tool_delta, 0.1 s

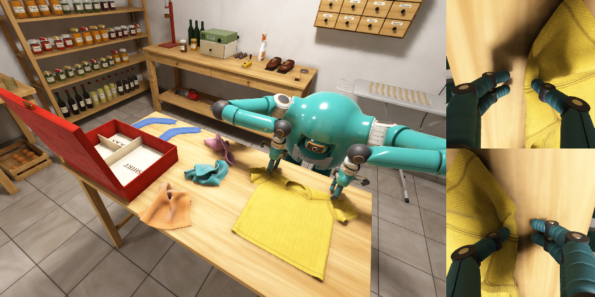R 268 693 717, 3 100 5, 51 -5 86, 30, tips 0 -24 145, 12 23 146, -12 23 146. L 510 691 577, 3 100 5, -51 6 -86, 30, tips 0 24 145, 12 -23 146, -12 -23 146. Base. Camera 714, 3 63 78, 100 -5 0

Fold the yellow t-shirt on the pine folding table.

R500506500500500500499t500501500i500500500m500500500 L500495500500500500499t500500500i500499501m500500500 B500500500
